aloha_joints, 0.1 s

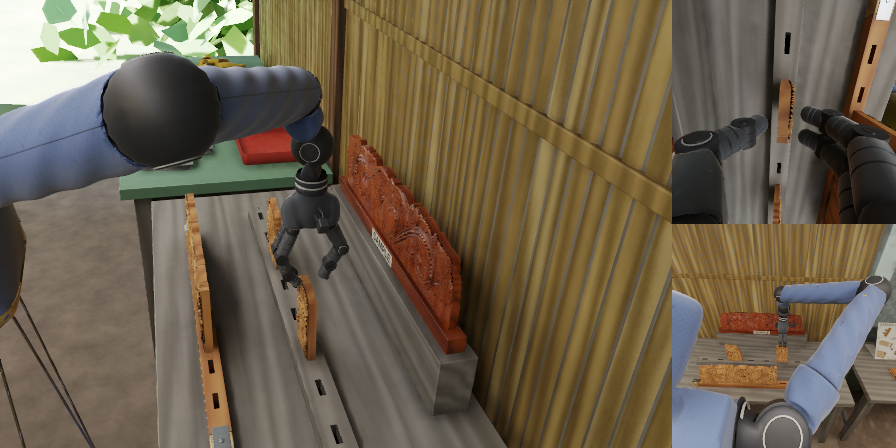R joints 125 44 -123 112 -74 19 -21, 711 -287 230, 0 0 -100, -100 8 0, 37, tips 0 -31 177, 15 29 178, -15 29 178. Torso joints 655. Base. Camera 384 -1250 898, 32 82 -48, 94 -35 4
[2.176, 0.766, -2.148, 1.958, -1.292, 0.340, -0.375, 0.24, 0.000, -0.031, 0.177, 0.015, 0.029, 0.178, -0.015, 0.029, 0.178, 0.655, 0.000, 0.000, 0.000]

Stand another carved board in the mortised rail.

[2.128, 0.770, -2.155, 1.963, -1.265, 0.293, -0.369, 0.18, 0.000, -0.029, 0.176, 0.015, 0.026, 0.177, -0.015, 0.027, 0.177, 0.655, 0.000, 0.000, 0.000]
